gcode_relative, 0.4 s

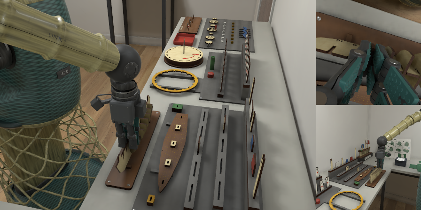R 574 -138 65, 0 0 -100, -31 95 0, 8. Base. Camera 960 -615 591, -43 71 -56, 86 52 -1

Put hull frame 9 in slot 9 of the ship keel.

G91 G1 X-0.4 Y0.5 Z7.7 A0.0 B0.0 C0.0 S18.5
